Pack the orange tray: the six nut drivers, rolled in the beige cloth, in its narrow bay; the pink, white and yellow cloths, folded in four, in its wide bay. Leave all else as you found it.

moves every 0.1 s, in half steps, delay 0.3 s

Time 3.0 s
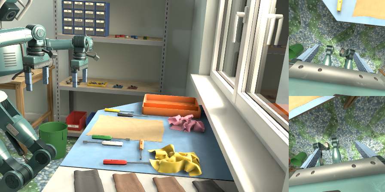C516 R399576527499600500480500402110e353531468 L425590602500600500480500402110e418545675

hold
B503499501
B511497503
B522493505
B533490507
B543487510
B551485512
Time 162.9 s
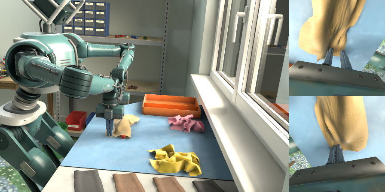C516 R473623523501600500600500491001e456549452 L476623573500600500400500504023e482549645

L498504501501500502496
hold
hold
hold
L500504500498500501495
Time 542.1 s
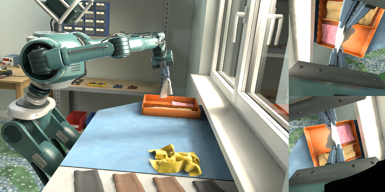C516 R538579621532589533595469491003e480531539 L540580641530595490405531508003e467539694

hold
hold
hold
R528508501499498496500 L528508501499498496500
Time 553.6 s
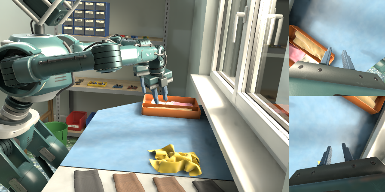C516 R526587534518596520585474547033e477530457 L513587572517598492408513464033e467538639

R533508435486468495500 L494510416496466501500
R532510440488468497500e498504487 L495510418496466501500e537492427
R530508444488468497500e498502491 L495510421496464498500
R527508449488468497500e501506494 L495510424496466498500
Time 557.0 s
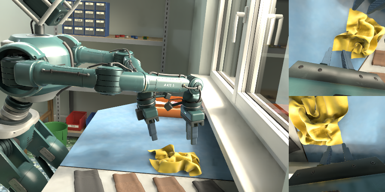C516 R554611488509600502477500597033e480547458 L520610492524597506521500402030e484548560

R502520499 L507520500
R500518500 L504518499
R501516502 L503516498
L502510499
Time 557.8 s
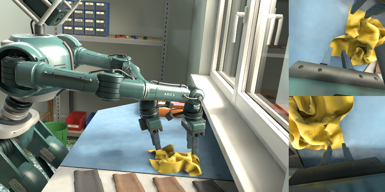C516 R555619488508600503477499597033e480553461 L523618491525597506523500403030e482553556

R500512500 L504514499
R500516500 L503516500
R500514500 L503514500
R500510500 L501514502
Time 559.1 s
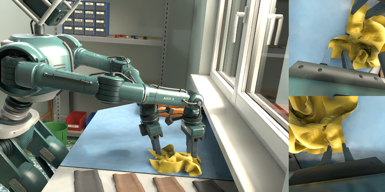C516 R555624488509600503477499597033e480555462 L523623491525597506523500403030e481556555

hold
hold
R500500500500500500496 L500500500500498500496
R500500503
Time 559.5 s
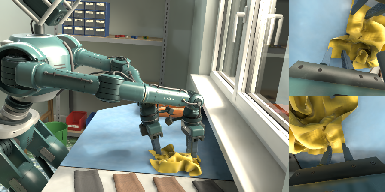C516 R555624488508600502477500597033e480555463 L523623491525597506523500403030e481556555

L500502503
hold
L500500500
hold
R500500500500498500496 L500500500500502500496
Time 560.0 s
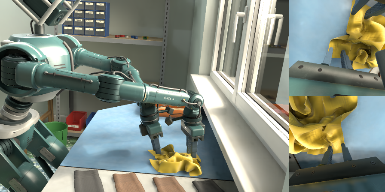C516 R555624488508600502477500597029e480555463 L523623491525597506524500403026e481556555

hold
L501502502500500500500
R500500500
R500500503500502500495 L500500503500500500496
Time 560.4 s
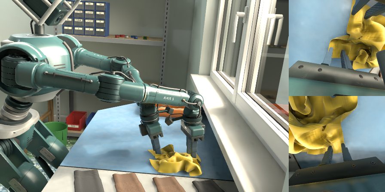C516 R555624488508600503476500597025e480555463 L523623491525597506524500403022e481556555

hold
R500500503500500500496 L500502500500500500496
L500502500
L498500501
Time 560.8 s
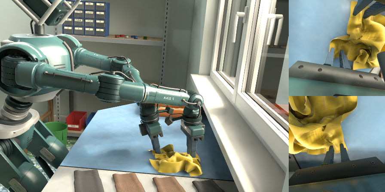C516 R555624488508600502477500597020e480555463 L523623491525597506523500403018e481556556

hold
hold
R498500501500500500495 L500502500500500500496
R500500503
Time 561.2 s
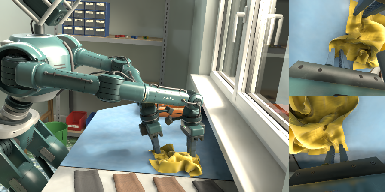C516 R555624488508600502477500597016e480555463 L523623491525597506523500403014e481556556

L500500503
hold
hold
R500500500500500500497 L500502500500500500497
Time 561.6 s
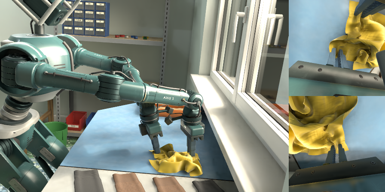C516 R554624489509600502477500597011e480555463 L523623492525597506523500403010e482556556

hold
R500502503 L500500500500500500504
hold
hold
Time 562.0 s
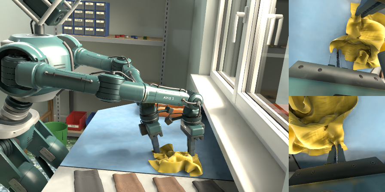C516 R554624489508600502477500597006e480555463 L523623492525597506523500403004e482556557

R500500500500500500495 L500502500500500500495
hold
R498500501 L500500503
hold
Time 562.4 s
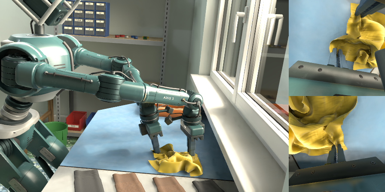C516 R554624489509600502477500597006e480555463 L523623492525597506523500403006e482556557

hold
L500502500
hold
hold
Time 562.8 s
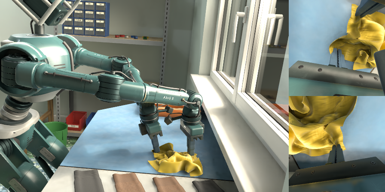C516 R554624489509600502477500597002e480555463 L523623492525597506523500403002e482555557

hold
R501492502 L498494501
R500482503 L497484502
R498476504 L494476505
R498474504 L489472506
R494466512500502500500 L482466509500502503500
R489458521499506498500 L472460516501504504500
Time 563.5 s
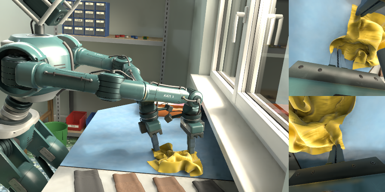C516 R554621490509600502477500597002e480554462 L523621493525597506524500403002e482555558

R483452531499508498500 L463454521501508504500e513466537
R482448536500510500500e501482494 L455450524499510506500e512462542
R479448539500512500500e497464500 L453450528500510507500
R476448538500512500500e500456503 L455448530500510507500
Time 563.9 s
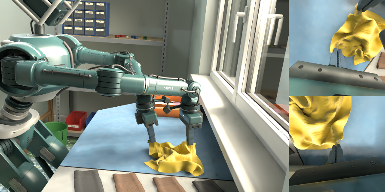C516 R553615493509600502479500598002e480549460 L519614495524597506522500402002e484550563

R476444538500510500500e496458505 L457446533499510508500
R475446539501508502500 L461446537499510508500
R472444539501508502500 L463444543499510508500
R470444540500508503500 L461444545499510508500
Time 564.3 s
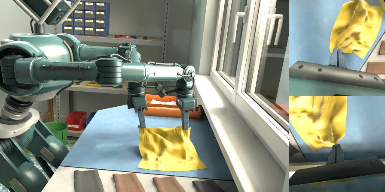C516 R548601502510599501488501599002e480541460 L507601502520598503513501401002e487542572

R470444540500508503500 L461444547499510508500
R470442540498508501500 L462444549499510508500
R470444540498508501500 L464444548500508507500
R472446542501506502500e494468522 L467444545500508507500
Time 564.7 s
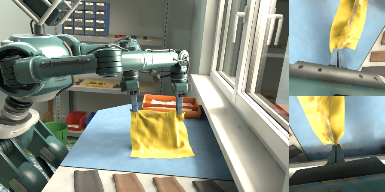C516 R542589511509600500495500600002e479534462 L499589511514599501506500400002e488537584

R473448541501506502500e493468523 L468448544500508507500
R475450539500506500500e492470526 L470450543500506507500
R476452538500506500500 L473452543500504507500
R476452538501504502500 L474452542502504506500e482462539
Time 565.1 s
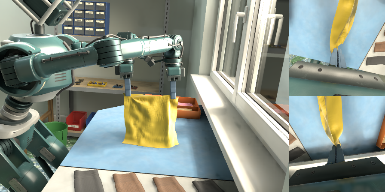C516 R536576520509600500500500600002e478527466 L491576522509600499499499400002e486532595

R477452540501504502500 L474452542502506506500e475448539
R476452541500504500500 L474452542502504506500
R476454541500504500500 L477454543500504507500e478472537
R478458537500504500500 L480458540e473466538
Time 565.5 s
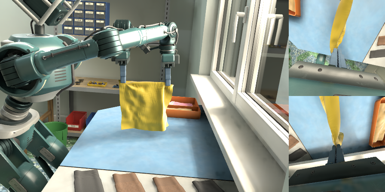C516 R531566528508600499504500600002e476521472 L485565531504600500496500400002e484526604

R487474522 L487476525500502503500e480474523
L495492506501502502500
hold
L502500499
